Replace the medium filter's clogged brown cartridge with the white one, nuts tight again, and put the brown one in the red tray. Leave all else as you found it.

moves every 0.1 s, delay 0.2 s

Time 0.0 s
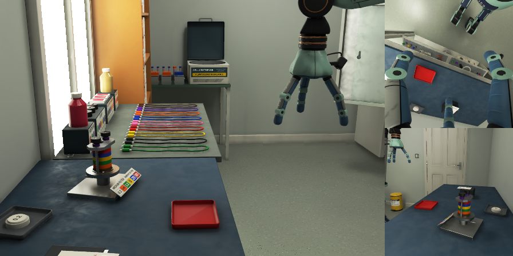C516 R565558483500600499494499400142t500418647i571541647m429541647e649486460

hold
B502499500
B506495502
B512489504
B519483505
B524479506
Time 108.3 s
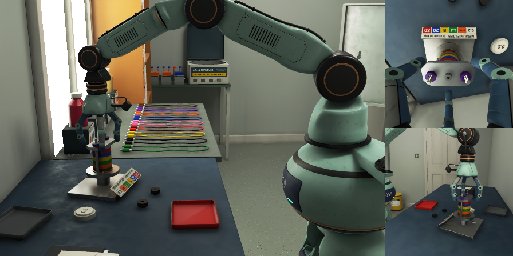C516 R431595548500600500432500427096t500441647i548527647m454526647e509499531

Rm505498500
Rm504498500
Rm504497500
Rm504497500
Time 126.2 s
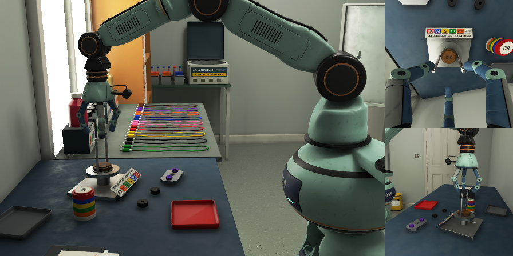C516 R431586548500600500432500427066t500459646i535521647m465520647e511495530

R500541500
R500536500
R500525500
R500514500
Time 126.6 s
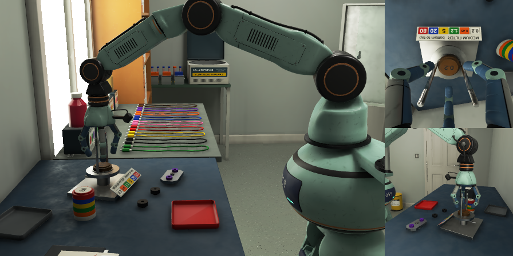C516 R431606548500600500432500427066t500459646i535521647m465520647e507503531

R500506500
R500503500
hold
hold
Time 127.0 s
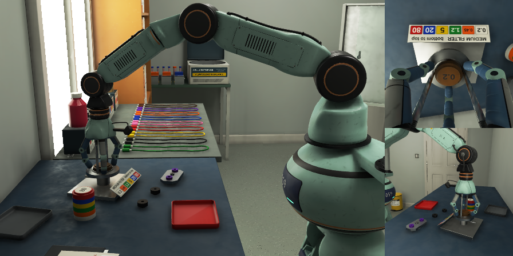C516 R431614548500600500432500427066t500459646i535520646m465520647e506508532

Rt500505500i496498500m504498500
hold
Rt500505500
Rt500505500i496498500m504498500
Rt500499500i496498500m504498500
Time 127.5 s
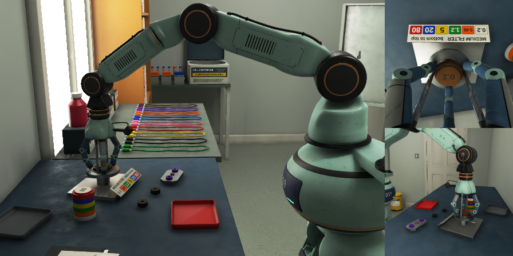C516 R431614548500600500432500427059t500464647i534519646m467519646e506508532

Rt500499500m504497500
Ri496498500m499500500
Ri496498500m499500500
Rt500502500i498499500m503499500
Rt500506499i494496499m509495498
R500500500i494496498
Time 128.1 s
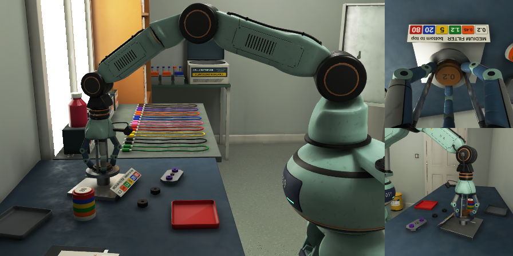C516 R431614548499600500432500427056t500463647i530518646m469518646e506508532

R500497500t500507498i492495498m509495497
R500487500t500508498i491495497m509495497
R500472500t500509498i490495497m510494497
R501461500t500509498i489494497m511493497
